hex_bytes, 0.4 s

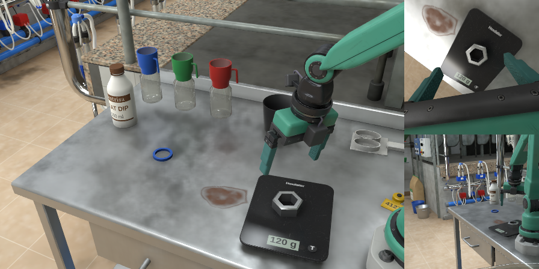R 155 503 639, -15 98 11, 89 9 45, 110. Camera 645, -2 56 83, 100 4 0

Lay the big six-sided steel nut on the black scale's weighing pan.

done
